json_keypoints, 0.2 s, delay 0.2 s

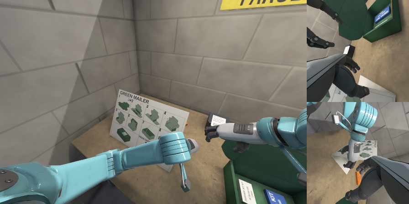R 465 -87 223, 30 -4 -95, 13 99 0, 69, tips 15 5 125, 21 89 125, 4 88 125. L 437 30 114, 19 25 -95, -80 60 0, 58, tips 15 -10 125, 21 -83 125, 4 -84 126. Base. Head 26 35. Camera 166 39 552, 74 36 -57, 44 -90 0
{"right": {"points": [428.9, -81.6, 337.6, 459.4, -130.8, 223.5, 471.0, -42.6, 223.2], "thumb": [15.2, 4.6, 124.5], "index": [21.3, 88.6, 125.2], "middle": [4.0, 88.5, 125.4]}, "left": {"points": [414.4, 0.6, 228.4, 405.8, 53.7, 114.2, 468.4, 7.2, 114.5], "thumb": [15.3, -10.5, 124.5], "index": [21.4, -83.2, 125.2], "middle": [4.1, -83.7, 125.5]}, "base": [0.0, 0.0, 0.000], "head": [0.452, 0.605]}

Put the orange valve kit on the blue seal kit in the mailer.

{"right": {"points": [429.5, -81.7, 337.3, 460.0, -130.9, 223.2, 471.6, -42.8, 222.9], "thumb": [15.3, 5.4, 124.5], "index": [21.3, 88.0, 125.1], "middle": [4.0, 88.7, 125.4]}, "left": {"points": [415.0, 0.5, 228.1, 406.2, 53.7, 114.0, 469.0, 6.9, 114.2], "thumb": [15.4, -9.4, 124.5], "index": [21.3, -82.5, 125.2], "middle": [4.1, -83.9, 125.5]}, "base": [1.2, 5.1, 0.009]}
